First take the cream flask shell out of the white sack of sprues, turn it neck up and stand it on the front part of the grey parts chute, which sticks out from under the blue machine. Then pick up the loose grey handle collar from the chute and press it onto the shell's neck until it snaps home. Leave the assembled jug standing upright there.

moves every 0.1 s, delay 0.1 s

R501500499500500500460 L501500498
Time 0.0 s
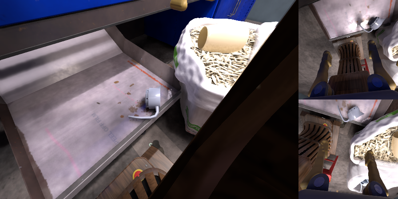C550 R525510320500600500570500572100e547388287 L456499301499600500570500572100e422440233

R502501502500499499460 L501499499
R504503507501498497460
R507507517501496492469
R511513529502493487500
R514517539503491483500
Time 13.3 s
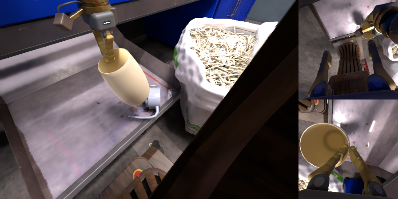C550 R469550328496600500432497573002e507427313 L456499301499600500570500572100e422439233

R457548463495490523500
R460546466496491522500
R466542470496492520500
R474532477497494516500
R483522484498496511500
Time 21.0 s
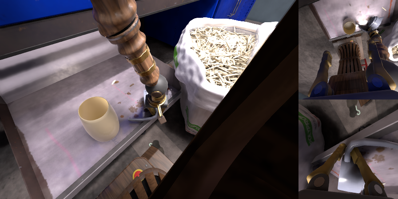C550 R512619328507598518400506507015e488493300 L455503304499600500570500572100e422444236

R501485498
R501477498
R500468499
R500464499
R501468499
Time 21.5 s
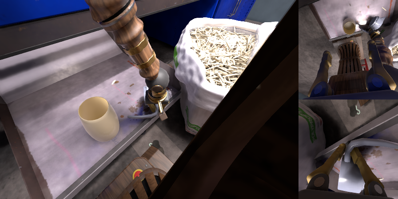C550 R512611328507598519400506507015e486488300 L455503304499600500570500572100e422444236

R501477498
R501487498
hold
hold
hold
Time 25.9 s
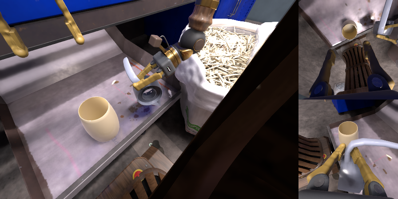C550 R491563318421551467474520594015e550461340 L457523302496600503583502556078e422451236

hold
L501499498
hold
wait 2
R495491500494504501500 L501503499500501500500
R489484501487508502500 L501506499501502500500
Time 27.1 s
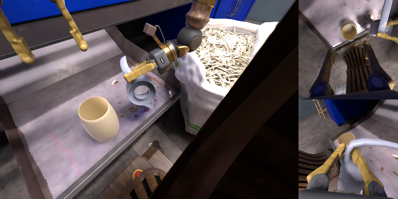C550 R484555319414539468487544589015e550460340 L457527302496600504585501553078e422453236

R482483502478512503500e495510500 L501510499500503501500
R482485502478512503500 L501510499500503500500
R482486502479512504500 L502510499501503500500
R482489501479512504500 L502511499501503500500
R482491501479512504500 L501511499501503501500
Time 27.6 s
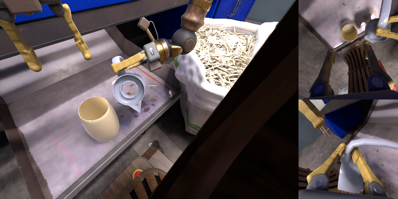C550 R476549320407526473498568573015e550462340 L458532302496600504587502549078e422456237

R482493501479512504500 L501510498500503501500
R483495501479512504500 L501510498500503501500
R484498501478512505500 L502510499500503500500
R484500501478512505500 L502511499501503500500
R484502501479512506500 L502511499501503500500
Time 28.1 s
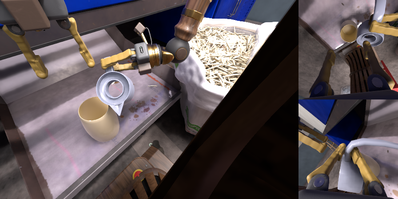C550 R469547320402513483503587549015e549468340 L458536302495600504589502545078e423458237

R484504500479512506500 L501510499501503501500
R485506500479512506500 L501510499500503501500
R485508500479511507500 L501510499500503501500
R486511500479511507500 L501511499500503500500
R486513500479511508500 L501510499500503500500
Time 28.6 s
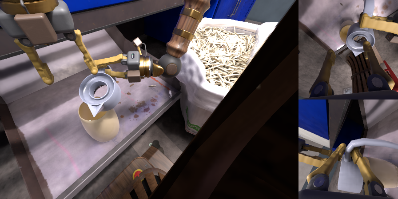C550 R462550321400502497501598521015e545478338 L458541302495600505591503541078e423460238

R487514499480511507500 L501510499500503500500
R488513498482510507500 L501509499501503501500
R491510498486508506500 L501507499
R495507499490506504500 L501504499
R498504499 L501502499500501500500
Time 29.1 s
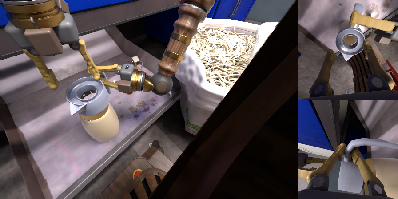C550 R457555321401493511492600496015e541491334 L458545302494600506592503538078e423463238

hold
hold
L501499499
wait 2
R500500498503500500500
R499501497505500500500 L501500499
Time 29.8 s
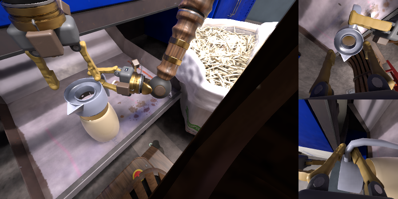C550 R456556321401492514491599493015e540493333 L458545302495600506593503537078e424463238

R499502496507500500500 L501501499
R499503496508500500500 L501502499
R500504497 L500503499
R500505497 L500504499
R501504498 L500505499
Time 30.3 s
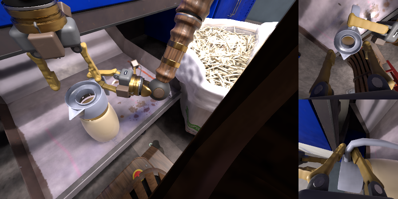C550 R456558320401491513491600502015e539494332 L458546302495600506593503537078e424464239

R501504498 L501505499
R500503498 L501505500
R500504498 L501506500
R500506500498500500500 L500507500
R501508502496500500500 L500507499
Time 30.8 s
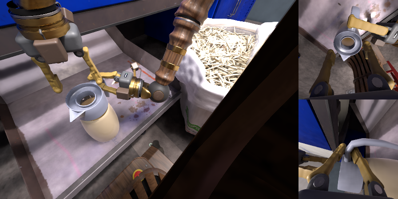C550 R456559319401491513491600501015e538496331 L458549302495600506593503537078e424465239

R502509504494501500500 L501507499
R503509504493503500500 L501507499
R506508502494509500500 L501507500
R510507501496515500500e506519492 L500507500
R514506499498520500500 L500506500
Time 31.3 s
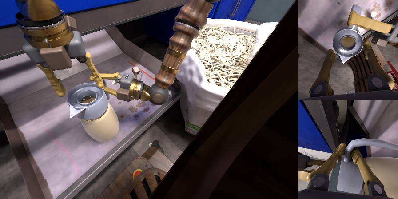C550 R456561321402490519488599492015e538499330 L458552303495600506593503537078e425467239

R516504499499522500500 L500506499
R515502498500522500500 L501505499
R513500497500520500500 L501505499
R509498497500514501500 L501504499
R505496498 L500503499
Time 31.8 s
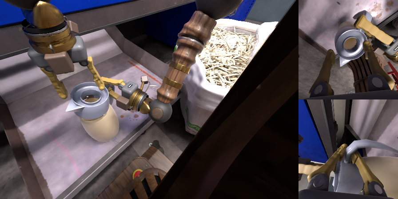C550 R462567324412491546487599495007e541510329 L458559306495600506593503537078e425473243

R503495499 L500502499
R502495499
R501496499 L501500499
hold
hold
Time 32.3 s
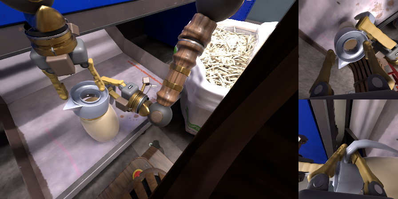C550 R462566323414490550486599495007e541511329 L458560306495600506593503537078e425474243

hold
R497499500500494500500
R493499501500488499500
R491500502501483499500
R490502502501482499500
R493504501501487499500
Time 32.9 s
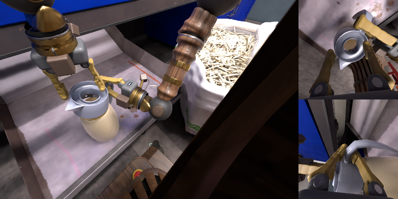C550 R460566324408490539487599494007e541509330 L458560306495600506593503537078e425474243

R496505501 L500500499
R498504500
hold
hold
hold
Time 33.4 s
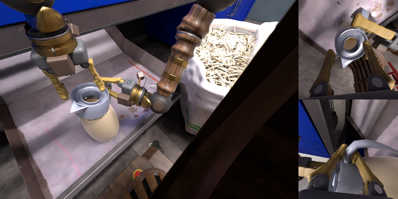C550 R459568324405491531488599493007e540507331 L457560306495600506593503537078e425474243

R501499499
hold
R500498499500499499500 L501496498
R499496498501498498500 L502491498
R497493498503496495500 L502486498500499500500
R495490497505494492500 L502485498
R493489497507492489500 L502486497
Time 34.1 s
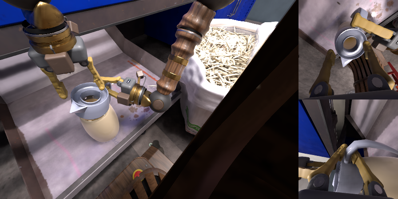C550 R458567324405492529490599494007e540505332 L458558306495600506593503537078e425473243

R492488496509491488500 L502488497
R492489496509491488500 L502490498
R493491496507492490500 L501493499
R495494497505494492500
L501498498
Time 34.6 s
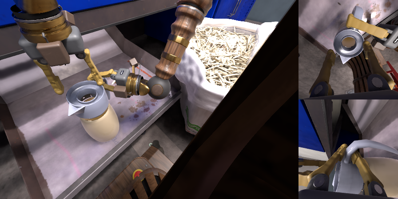C550 R455559320402505517506600505007e539491334 L458549302495600506592503538078e425466239

hold
hold
hold
R500498498503500500500
R500497497506501500500
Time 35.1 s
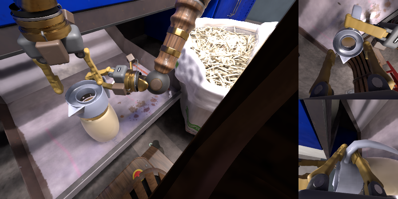C550 R454563323402509515510599508007e539492337 L458553305495600506593503538078e424470242

R500497496509501499500 L501500499
R500497496509501499500 L501501499
R500499497 L501502499
R500501498504500500500 L501502499
R500503498 L500502499
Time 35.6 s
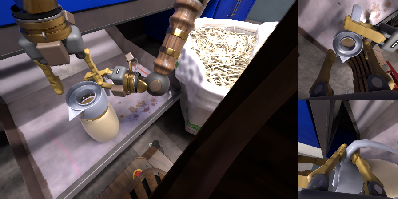C550 R454562322402508517511598517007e538492337 L458554305495600506593503538078e424470242

R500504498 L500502499
R500504498 L500503499
R500504498499500500500 L501503499
R500505500497500500500 L501504499
R501506502494500501500 L501504500
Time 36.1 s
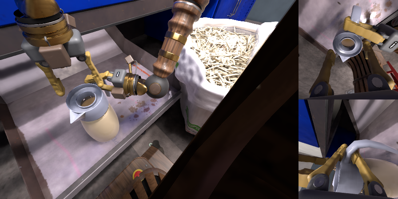C550 R453564321402508517511598518007e537494336 L458555305495600505593503538078e424471242

R501507504492500501500 L500504500
R503507505492502501500 L500504499
R506505504494509501500 L500503499
R510503503496516502500e505518494 L501503499500501500500
R513501501497520502500 L501503499
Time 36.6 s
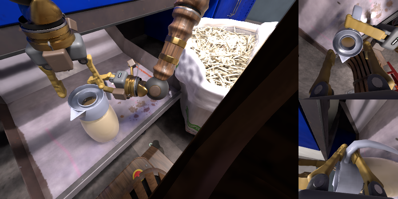C550 R454567323402508521510599508007e537496336 L458557306495600506593503538078e425472243

R514501500498522502500 L501504499
R514500499499521501500 L500503499
R513500498499520500500 L500503499
R510498498499514500500
R506496498 L500502498
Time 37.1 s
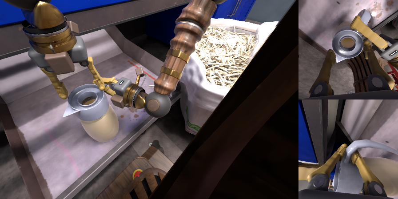C550 R459567323412507548510599503007e539504333 L458559306495600505593503537078e425473243

R502495499
R500495499
R500496500500500501500
L501499499
hold
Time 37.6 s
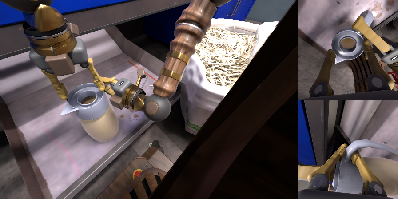C550 R460566323414507551510599502007e539505332 L458559306495600505593503537078e425473243

hold
hold
hold
hold
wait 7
R497499499501494500500
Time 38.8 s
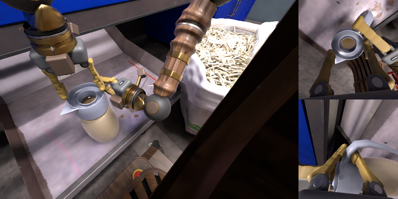C550 R460566323414507551510600502007e539505332 L458559306495600505593503537078e425473243

R494499500501488499500 L501499498
R491500500501483499500 L502499498
R490502500501482499500 L502500497501500501500
R493504499501487499500
R497506498
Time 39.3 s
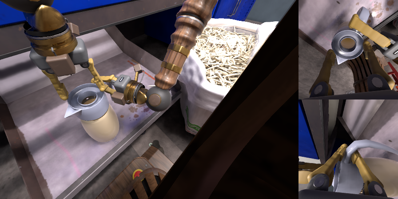C550 R457567323407507536510599505007e539501334 L458559305494600506593503537078e425473243

L502499498
hold
hold
R501500498
hold
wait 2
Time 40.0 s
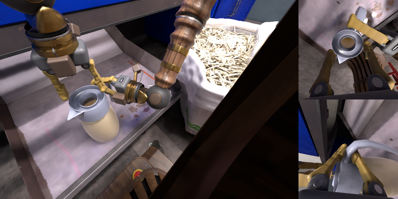C550 R457568323406508532510599506007e539500334 L458559305494600506593503537078e425473243

L500501499500504500500
L500504499499508500500
L499508499499515500500
L499510499499519501500
R501500500 L499512500499519501500
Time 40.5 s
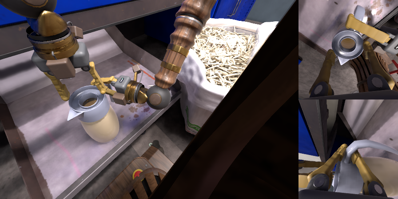C550 R457568323406508532510599506007e539501334 L458561305495600506596503527078e425474243

R501501500 L499512500499516501500
R500502500 L499513500
R500503500 L500513499
L500514499
L500517499
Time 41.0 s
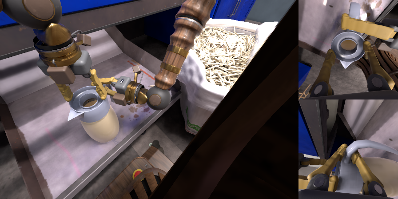C550 R457569323406507532510599506007e538501334 L457565306495600506599505511078e426477243

L500517499
hold
L500513499
L500508499
L500499498
R499500500 L501489498
R499497500 L502476498
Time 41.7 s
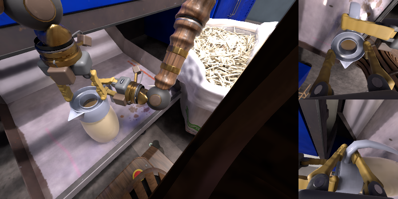C550 R457569323406507532510599506006e538501334 L457565306495600506599505511078e426477244

R500495499 L503465498
R501493499 L502466497
R501491499 L502474497
L501484498
hold
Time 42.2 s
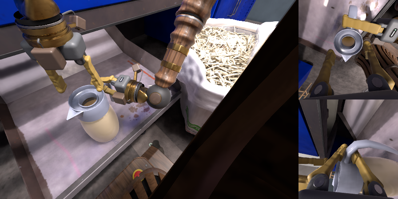C550 R457567323406508532510599506006e539500334 L458555305495600506599505511078e424470242

hold
hold
hold
R500500499
R500502499
R501504499500500501500
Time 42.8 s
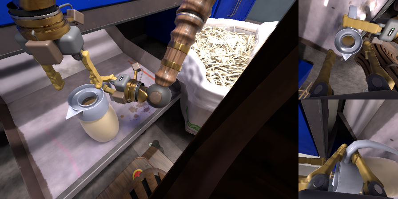C550 R457567323406508532510599506006e539499335 L458553305495600506599504511078e424469242

R501505499
hold
R501502499500500500528
hold
hold
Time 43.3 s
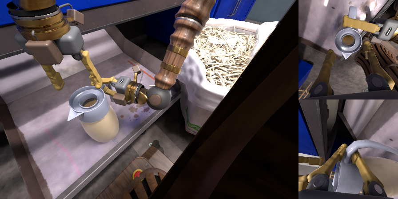C550 R457568323406507532509599506011e538501334 L458553305495600506599504511078e424469242

hold
hold
R504499499 L501497498
R508499498 L501494498
R516499496 L501488498
R523500495 L502483498
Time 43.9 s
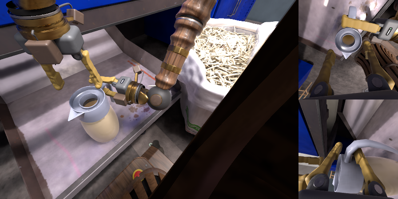C550 R458569323406507532510599506035e539501334 L458552305495600506599504511078e424468242

R530500494 L502479498
R535499493 L502478498
R539498494e523501502 L501480498
R539497495500500500540 L501485498
R532497497500500500540 L501491498
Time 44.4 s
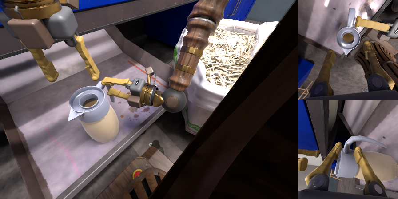C550 R469569320406507532510599506035e546501335 L458545305495600506599504511078e423464241

R523498498500500500540
R513498499500500501540
R507499499500500501531
L501499499
hold
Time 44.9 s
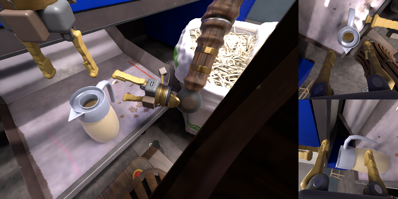C550 R478564317405507532510599506100e552496333 L459539301495600506599504511078e423459238

hold
hold
hold
hold
hold
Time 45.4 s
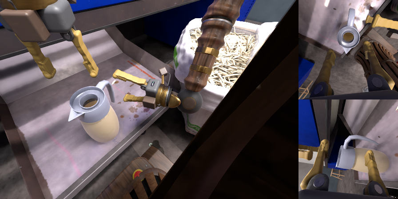C550 R479564317405507532509599506100e552497333 L459539301495600506599505511078e423459238

hold
hold
hold
hold
hold
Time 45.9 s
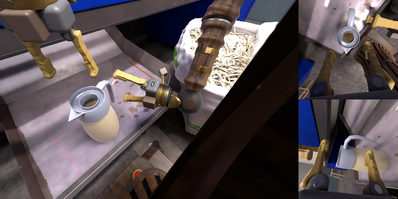C550 R479564317405507532509599506100e552497333 L459539301495600506599505511078e423459238

done
